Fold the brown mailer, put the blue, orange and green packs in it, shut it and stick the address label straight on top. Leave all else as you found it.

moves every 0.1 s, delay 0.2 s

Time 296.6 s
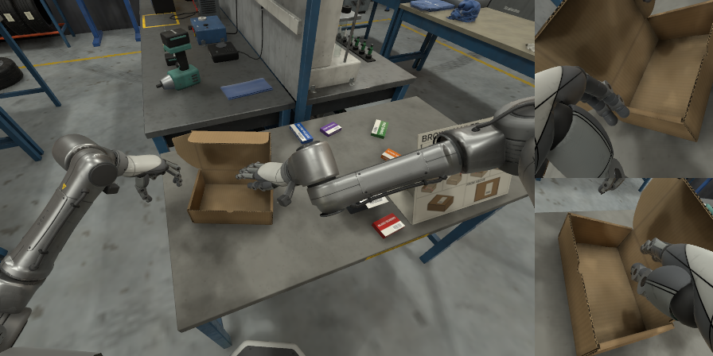C550 R499638346500600500425500566040t530604601i529655604m505666610r481656605e603561321 L423641355500600500432500427074t511494634i525404635m506404635r489457571e378623262 E503549

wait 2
Rt500500501i500499501
Rt496486513i499493508m500496504r500499501
Rt489453532i498479520m501486513r502492509
Rt483416535i497469525m502463522r505478518
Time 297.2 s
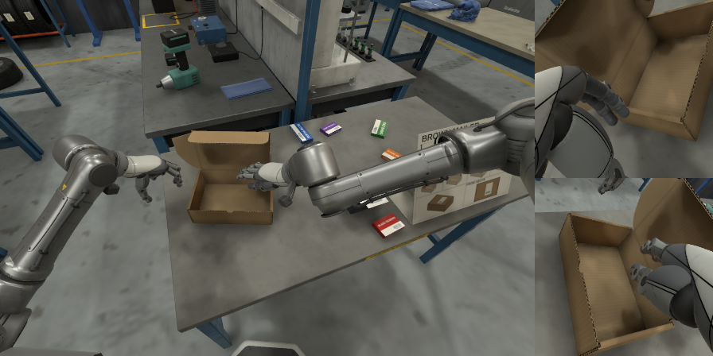C550 R500638346500600500425500566040t530604602i529654605m505666610r481656605e604561320 L423641355500600500432500427074t511494634i525404635m506404635r489457571e378623261 E503549

Rt482404521i497469521m502463519r506469521
Rt488431504m501464512r505468517
Ri499487506m500480504r503483508
Rt498483496r502488504
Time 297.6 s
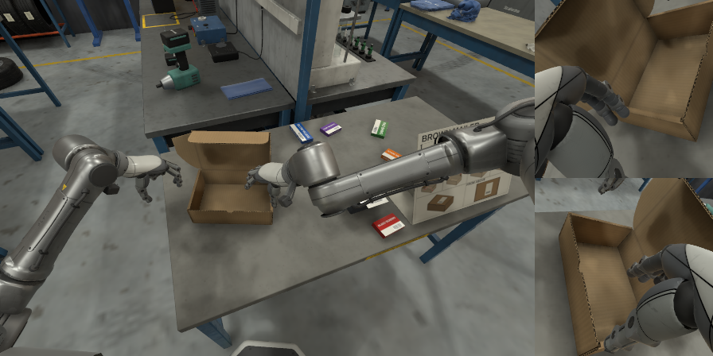C550 R500638346500600500425500566092t513517638i525622631m506628633r486631625e604561320 L423641355500600500432500427074t511494634i525404635m506404635r489457571e378623261 E503549

Rm500496500
Rr500495501 Li501499500
Lt502488502i502485498m501492501r500501503
Rt500499500 Lt506462501i506466489m501471500r500500523
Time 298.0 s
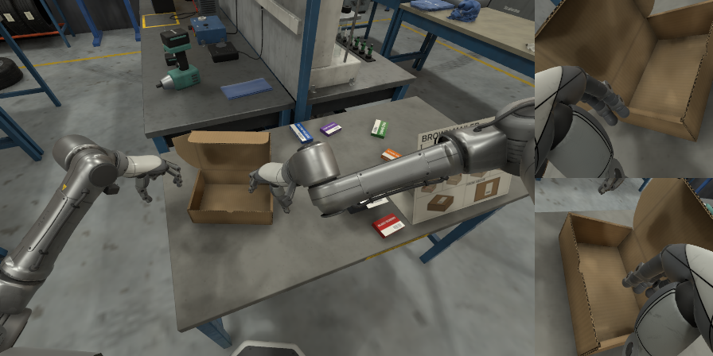C550 R500638346500600500425500566104t509491633i525611635m506613635r489614631e604561320 L423641355500600500432500427074t511494634i525404635m506404635r489457571e378623261 E503549

Lt512434490i508454479m500447489r495465555
Lt513432481i509457472m499441474r488409546
Lt509454482i506472477r487389509
Lt504480490i503485484m499480482r491419479
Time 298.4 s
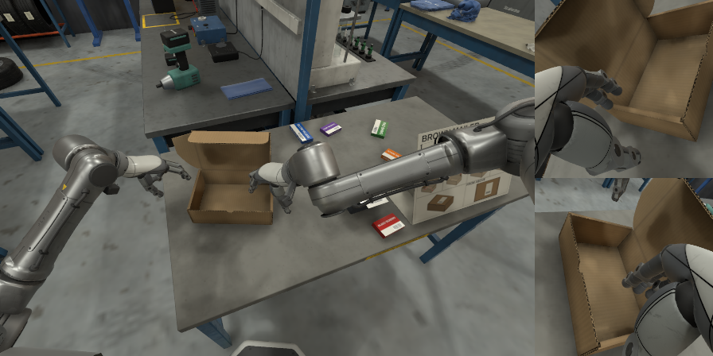C550 R500638346500600500425500566104t509490633i525611635m506613635r489613631e604561320 L423641355500600500432500427064t521436629i534357617m507353626r484426627e378623261 E503549

Lm500491490r497464474
Lt501495497r499488487
hold
Rm500499500r500499500
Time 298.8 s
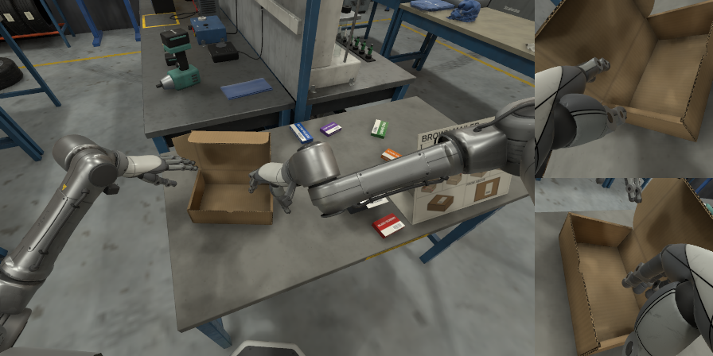C550 R500638346500600500425500566104t509490633i525611635m506613635r489613631e604561320 L423641355500600500432500427062t525416619i537343601m506332607r476344605e378623261 E503549

R491503507500496501500t501504501i500498500m500496500r500496500 L489499505500498500500
R475507519500489501500t501507501i500494500m500492500r500492500 L471499515500496500500
R464511527501485501500t502510501i500492500m500490500r500490500 L456499522500494500500
R461513530501485501500t502510500i500494499m500495500r500495500 L451499524500493500500
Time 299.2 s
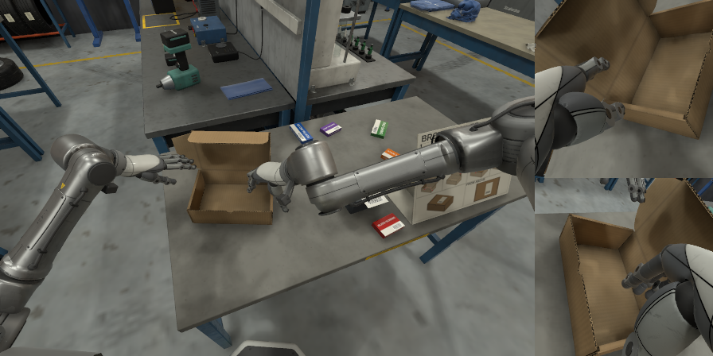C550 R497639348500600500422500563101t509492634i524608636m506610635r489611631e602561321 L419641356500600500433500425059t526412616i537342601m506331605r475340600e377623262 E503549

R467517525501487502500t500503499i500499499m500495500r500495500e461497514 L457499524500494500500
R475522518501490502500t500502499i500497499m500496500r500496500 L469498524501495501500
R486531511501493501500t500503500i500498500m500497500 L484498523501497501500
R494537505t501514501i500491501m500495500 L496497524
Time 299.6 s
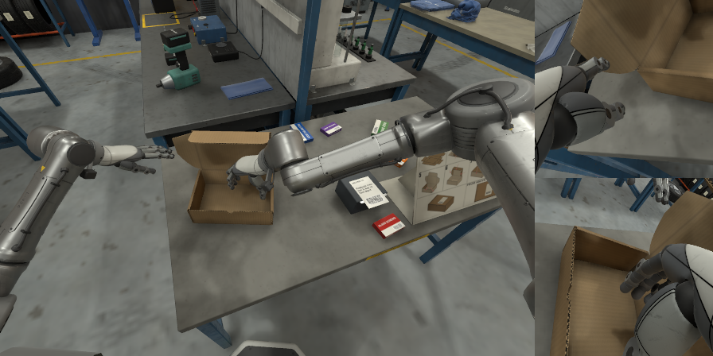C550 R483646359499600500411499546084t511502634i524602635m506602635r489602631e587559327 L402641366501600499440500420059t526412616i537342601m506331605r475340600e374617264 E503549

R499541501501499501500t500503500i500498500m500499500 L504498524
R501544499t500498500i501500500 L508499525
R502538499 L508499518
R501529498i500502500
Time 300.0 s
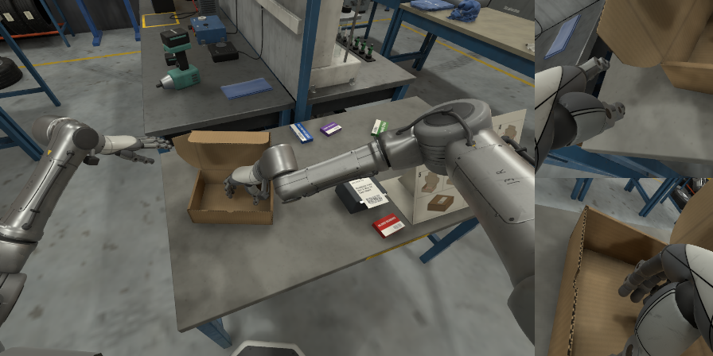C550 R480661361498600501409498541072t512509634i524596636m506598635r489600631e579569328 L399641376500600499441499419059t526412616i537342601m506331605r475340600e375614273 E503549

R500519498 L501498500501499500500
R500516498
R501511499
hold
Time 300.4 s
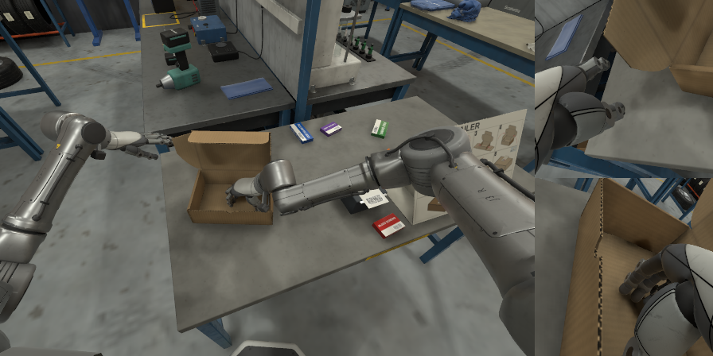C550 R479673361498600501409498541079t511503634i525598636m506599635r489600631e577580325 L401641380500600499442500419059t526412616i537342601m506331605r475340600e377614277 E503549

hold
hold
hold
Rt500502501
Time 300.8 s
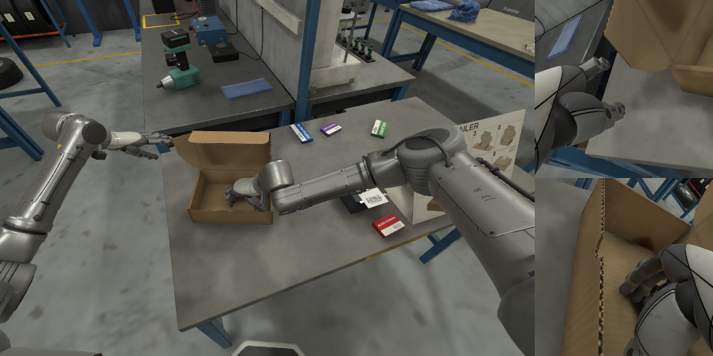C550 R479673362499600501409499541080t511502634i525598636m506599635r489600631e576580326 L401641380500600500442500419059t526412616i537342601m506331605r475340600e377614278 E503549

hold
Rm500500501 L501499501
Rt500503500
Rt500502500
Rt500506500i500497500m500498500
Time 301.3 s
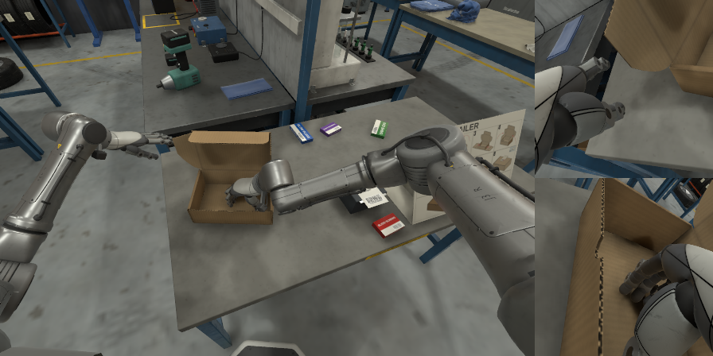C550 R479673362499600501409499542080t511502634i525599636m506598635r489600631e576580326 L401641381500600500442500419059t526412616i537342601m506331605r475340600e377614279 E503549

Rt500511500i500494500m500497500
Rt500509500i500496500 L503499499
Rt500507500i500499500m500498500 L510499495e505505500
Rt500506500 L515499489
Rt500505500i500501500 L515499483
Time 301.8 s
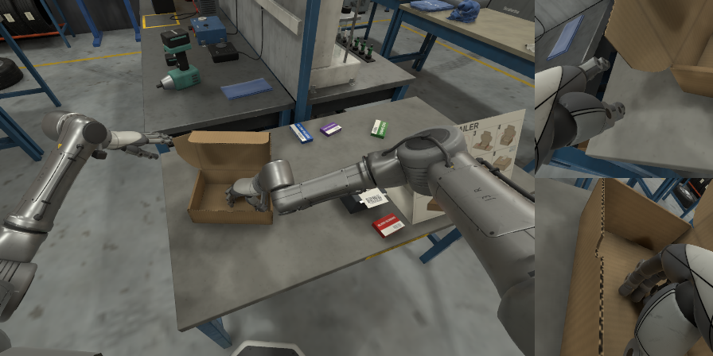C550 R479673362499600501409499542079t511503633i525596635m506599635r489600631e576580326 L401641381500600500442500419059t526412616i537342601m506331605r475340600e377614279 E503549

Rt500503501m500499501 L510499479
L510499477500499500500i501500500
Ri500501500 L512499478499498500500
Rt500503500 L515499480499496500500i503499499
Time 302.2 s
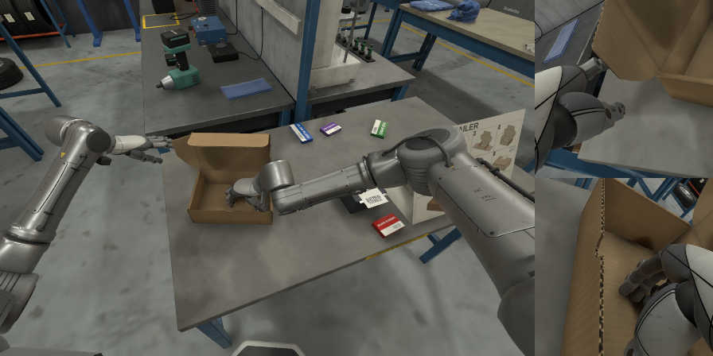C550 R479673362499600501409499542079t511503633i525597635m506599635r489600631e576580326 L406641375500600500442500418059t526412616i535342601m506331605r475340600e378617274 E503549

Rm500501500 L518499481500495500500i504499499
Rt500503500i500501500 L520499482500495500500
L521500483500494501500i505500499
L522500485499493501500
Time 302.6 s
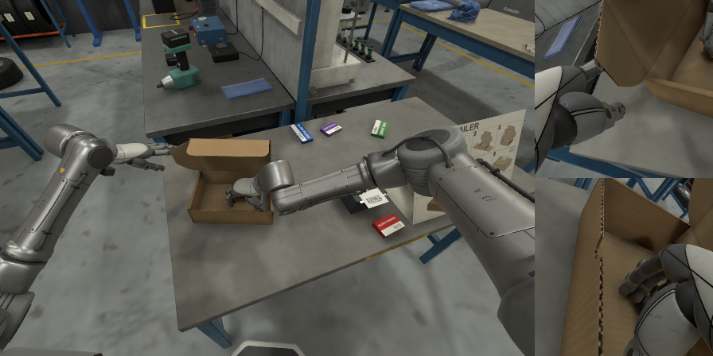C550 R479673362499600501409499542080t511502633i525597635m506598635r489600631e576581326 L411641367500600500447500415059t526412616i534342601m506331605r475340600e378621267 E503549

L523500486499493501500i504499497
L524500488499493500500
L524500490500493501500i503498496e517514500
L526500493500495501500i504497494
